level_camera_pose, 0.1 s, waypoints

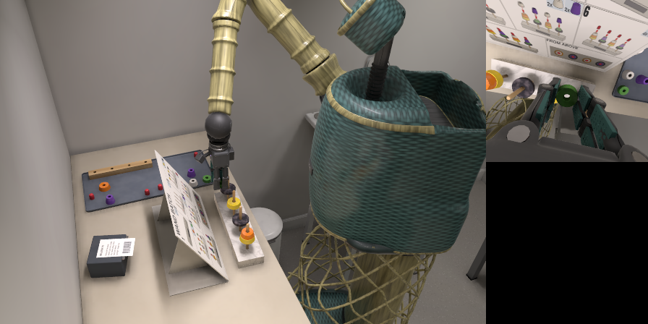R -71 991 1168, -1 100 1, -25 -1 97, 34. Base. Camera 2058, 1 61 79, 100 -1 0
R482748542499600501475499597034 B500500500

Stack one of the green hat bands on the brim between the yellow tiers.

R488747529500600500477500597022
